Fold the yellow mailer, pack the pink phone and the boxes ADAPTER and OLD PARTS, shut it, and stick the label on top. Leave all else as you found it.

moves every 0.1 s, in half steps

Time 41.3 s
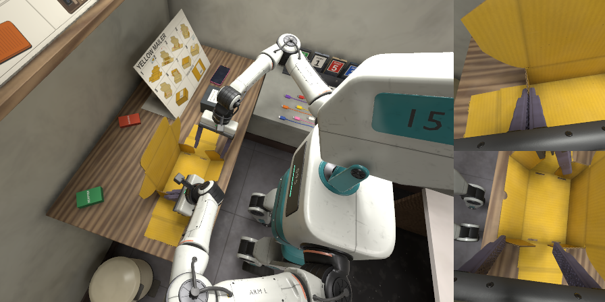C562 R499701351480595477406487531101e565630421 L462710306440578519530500595002e493617232

R452490513
R444494516
R444502516
R454512514501500498500
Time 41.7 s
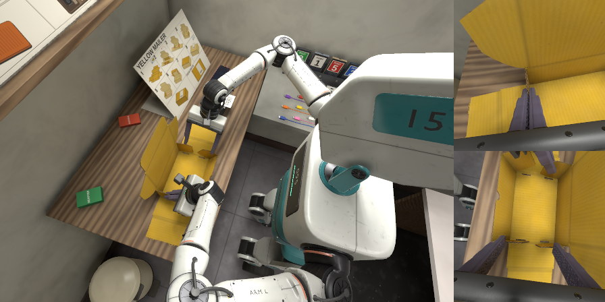C562 R488699354481595476405488531101e560630418 L462710306440578518530500596002e493617232

R463520514500500496500e474502484
R476520509
hold
hold
hold
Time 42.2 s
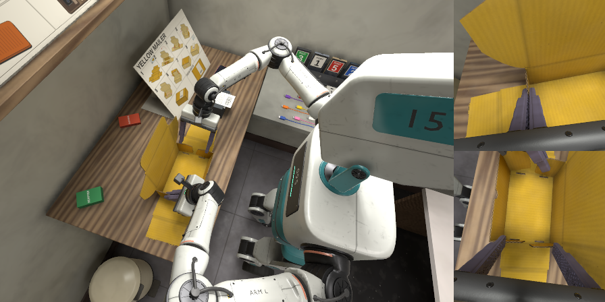C562 R484699355483595475405491531100e556630415 L462710306440578519530500596002e493617232

R499520506500492491500
R500524509497486483500
R501524507499490488500
R500524504 L501516503499500497520
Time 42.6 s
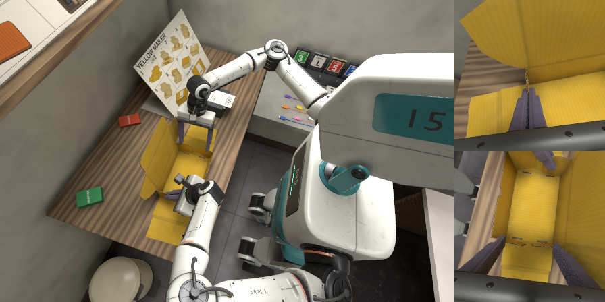C562 R484701356494596472403501525100e553631413 L462710306440578519530500596002e493617232

hold
hold
hold
hold
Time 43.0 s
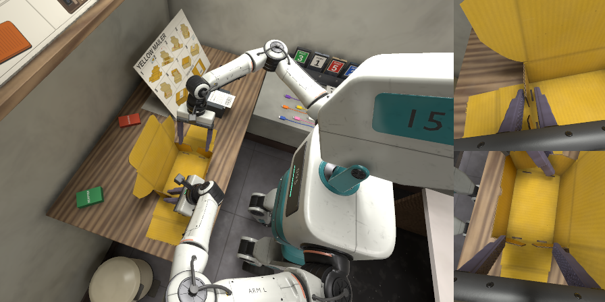C562 R484701356493596472403500525100e553631413 L462712307441578518529500596022e493618233

hold
L500494500
L501464498e511470490
R504522502503500499469 L503430493499500497500e523448475
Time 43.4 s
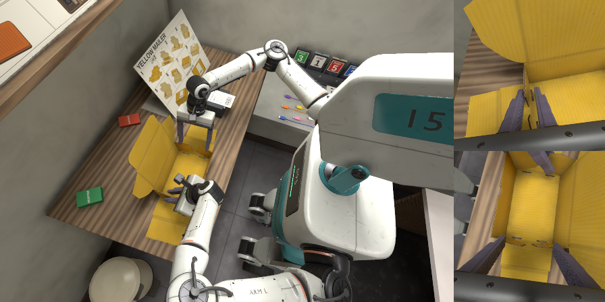C562 R484701356493596472403500525100e553631413 L463709306441579518530500596022e494615231

R503522499 L510422469498500490500e530444445
R500522496 L512436437495498482478
R499522493 L500470410491498472500
R500518491 L490500394488498464500
